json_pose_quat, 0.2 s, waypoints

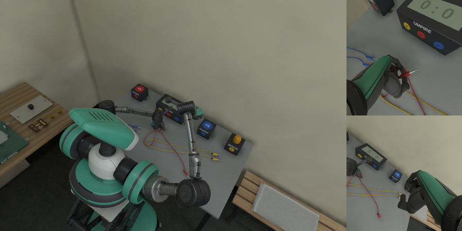R 436 -239 407, 0 0 -100, 100 0 0, 12, tips 17 28 106, 18 66 108, 6 44 74, -10 40 66, -21 39 60. L 529 -25 60, 6 -45 -89, -38 -84 40, 2, tips 18 -35 106, 19 -58 108, 6 -46 61, -10 -44 55, -22 -43 50. Base. Camera -223 -483 1230, 58 30 -75, 53 -84 7
{"right": {"position": [0.436, -0.239, 0.407], "rotation": [0.002, 0.706, 0.708, 0.000], "gripper": 0.012, "thumb": [0.017, 0.028, 0.106], "index": [0.018, 0.066, 0.108], "middle": [0.006, 0.044, 0.074], "ring": [-0.010, 0.040, 0.066], "little": [-0.021, 0.039, 0.060]}, "left": {"position": [0.529, -0.025, 0.060], "rotation": [0.222, 0.955, -0.182, 0.076], "gripper": 0.002, "thumb": [0.018, -0.035, 0.106], "index": [0.019, -0.058, 0.108], "middle": [0.006, -0.046, 0.061], "ring": [-0.010, -0.044, 0.055], "little": [-0.022, -0.043, 0.050]}, "base": [0.000, 0.000, 0.000]}

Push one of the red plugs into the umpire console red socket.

{"right": {"thumb": [0.018, 0.028, 0.107], "middle": [0.006, 0.044, 0.075]}, "left": {"position": [0.563, 0.012, 0.042], "rotation": [0.245, 0.963, -0.055, 0.096], "gripper": 0.000, "thumb": [0.019, -0.046, 0.100], "index": [0.020, -0.048, 0.102], "middle": [0.006, -0.046, 0.062], "ring": [-0.011, -0.044, 0.055], "little": [-0.021, -0.042, 0.051]}}
